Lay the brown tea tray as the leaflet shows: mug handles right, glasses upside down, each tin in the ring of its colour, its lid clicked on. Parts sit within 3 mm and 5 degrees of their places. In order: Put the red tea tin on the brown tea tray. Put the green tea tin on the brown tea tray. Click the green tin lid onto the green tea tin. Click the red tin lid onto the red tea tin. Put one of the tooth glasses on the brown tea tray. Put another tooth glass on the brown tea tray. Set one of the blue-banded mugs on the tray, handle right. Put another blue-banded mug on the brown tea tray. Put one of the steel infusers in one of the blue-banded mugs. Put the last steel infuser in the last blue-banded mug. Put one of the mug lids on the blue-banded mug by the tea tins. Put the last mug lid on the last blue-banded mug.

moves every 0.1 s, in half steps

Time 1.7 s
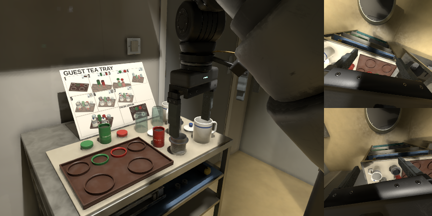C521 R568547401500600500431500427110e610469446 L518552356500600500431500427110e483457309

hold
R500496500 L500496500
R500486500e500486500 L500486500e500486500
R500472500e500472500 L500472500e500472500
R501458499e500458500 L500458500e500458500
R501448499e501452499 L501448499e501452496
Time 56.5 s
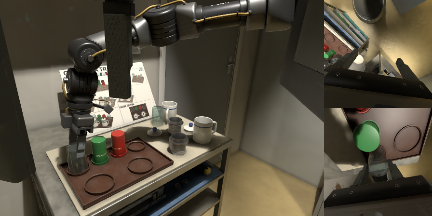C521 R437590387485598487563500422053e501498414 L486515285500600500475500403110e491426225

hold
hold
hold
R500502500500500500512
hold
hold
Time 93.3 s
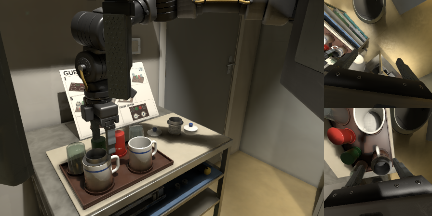C521 R462576375500600500563500422081e500481415 L486515284500600500475500403110e491426225

R561500588e539488599
R567500596e548490600
R569504596e553494597
R569510596e559502597
R567510595e564500593
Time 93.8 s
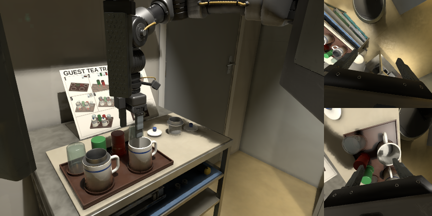C521 R479577400500600500563500422081e512479440 L486515284500600500475500403110e491426225

R567516595e566502584
R567516596e571504581
R569516596e577500579
R571518595
R567514595
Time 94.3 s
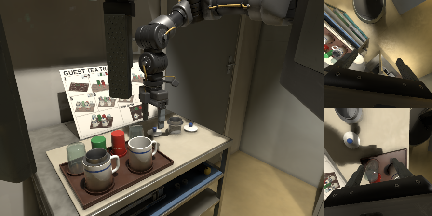C521 R495581421500600500563500422081e530480460 L486515285500600500475500403110e491426225

R567514596
R567516595
R567516595
R563516589e589502544
R559514582e585508537
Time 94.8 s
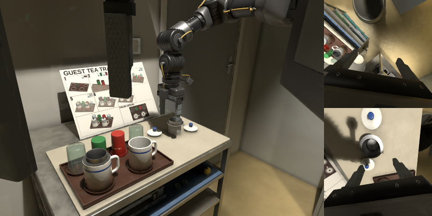C521 R513585447500600500563500422081e553482474 L486515285500600500475500403110e491426225

R545510564e571516526 Le500502500
R529508541
R513502521
R504502507
hold
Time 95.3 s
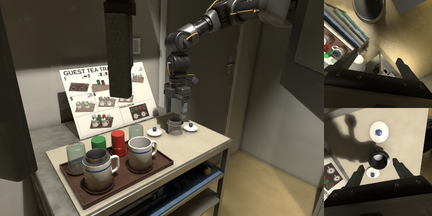C521 R518586455500600500563500422081e564485477 L486515285500600500475500403110e491426225

hold
hold
R503516497
R503532495500500500484
R503536495
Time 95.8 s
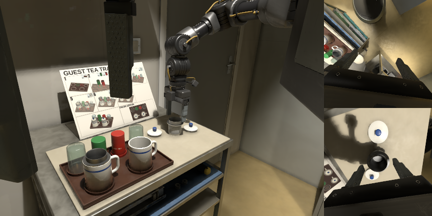C521 R518590454500600500563500422081e563486477 L486515285500600500475500403110e491426225

R499528498
R500516500
hold
hold
R500498500500500500479
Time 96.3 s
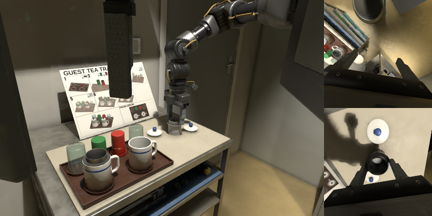C521 R518593454500600500563500422058e562488477 L486515285500600500475500403110e491426225

hold
hold
hold
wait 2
R500490500
R499478498
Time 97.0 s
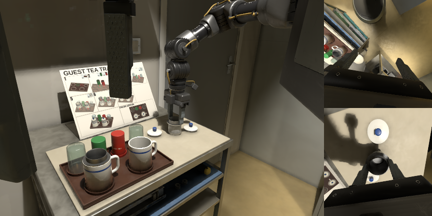C521 R518592454500600500563500422056e562488477 L486515285500600500475500403110e491426225

R499460496
R497444490
R488432474
R475430453e472464492
R464430431e449460482
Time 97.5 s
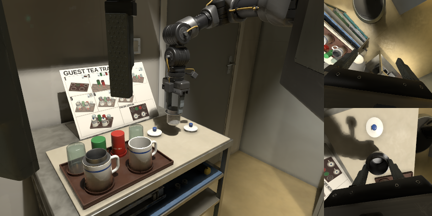C521 R515578448500600500563500422056e562482477 L486515285500600500475500403110e491426225

R456432417e434460474
R453440410e422460465
R453450408
R453468410
R453484410
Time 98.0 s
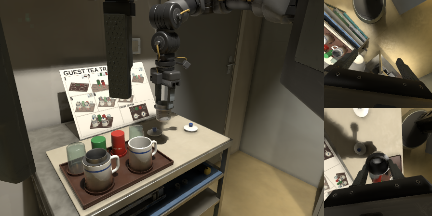C521 R503566426500600500563500422056e543473468 L486515284500600500475500403110e490426225

R453496410
R451498410
R453500410e423492434
R456500411e427474426
R456498413e433474424
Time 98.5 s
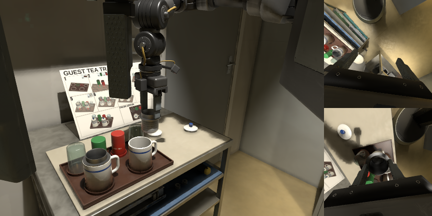C521 R492566404500600500563500422056e523471452 L486515285500600500475500403110e491426225

R459498423e443488432
R469498439
R479500460
R490500482
hold
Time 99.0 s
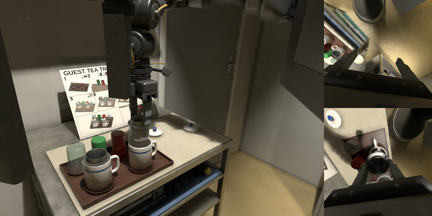C521 R486565392500600500563500422056e513470440 L486515284500600500475500403110e491426225

hold
hold
hold
R500510500
R498524501
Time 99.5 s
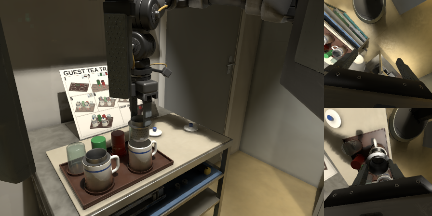C521 R486566393500600500563500422056e513471440 L486515284500600500475500403110e491426225

R500542500
R500554500
R500558500
R500556500
R499544498
